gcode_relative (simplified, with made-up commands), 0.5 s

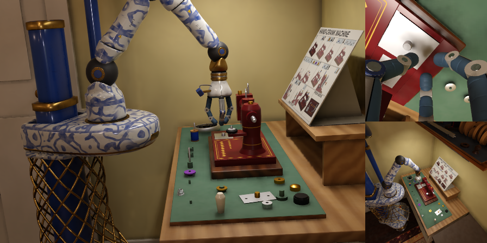R 420 192 108, 0 -6 -100, -49 87 -6, 24, tips 0 -20 147, 17 10 147, -18 10 147. Base. Camera 952 -1275 482, -41 88 -23, 91 41 -7

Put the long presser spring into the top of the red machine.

G91 G1 X-54.8 Y79.7 Z-24.8 A2.9 B0.0 C-17.3 S24.0
